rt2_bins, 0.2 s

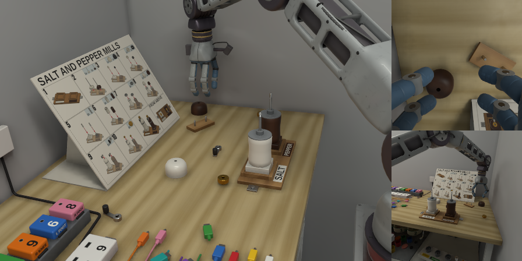R 845 -476 950, -1 0 -100, -1 100 0, 49, tips 18 -33 146, 18 32 146, -18 32 146, -18 -33 146. Base. Camera 435 616 1376, 34 -83 -44, -93 -36 -6

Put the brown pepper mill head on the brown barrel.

0 147 112 109 129 127 128 155 128 128 128 128 128 128 128 128 128 128 128 128 128 128 128
